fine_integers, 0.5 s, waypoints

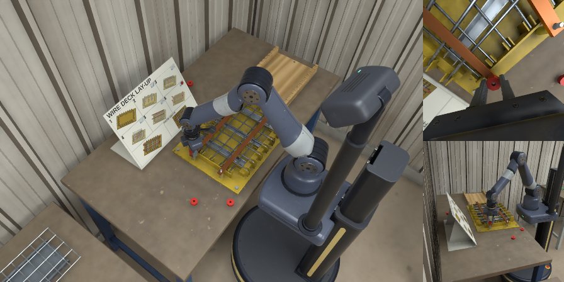R 499 148 912, 0 0 -100, -89 46 0, 29. Base. Camera -95 801 2220, 35 -46 -81, -80 -61 0
49924,14790,91210,16347,-26823,81,2864,0,0,0

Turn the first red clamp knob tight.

49947,14940,91139,16200,-26889,-59,4364,4,-10,-1
